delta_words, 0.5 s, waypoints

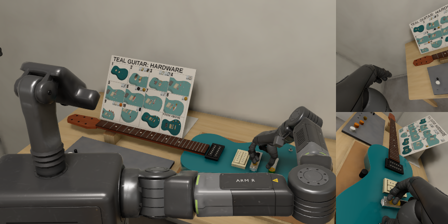R 293 715 874, 0 100 0, -69 0 72, 31, tips 15 24 124, 24 70 125, 6 70 125, -10 40 66, -21 39 59. L -526 356 920, 1 100 1, -1 1 -100, 96, tips 15 12 123, 21 -106 124, 4 -106 125, -13 -107 122, -28 -104 102. Base. Camera 817, -1 51 86, 100 2 0

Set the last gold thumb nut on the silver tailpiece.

R left 184 up 1 away 33 ccw 5 open 1t500500500i500500500m500500500r500500500l501500500 L right 0 tipaway 0 B500500500
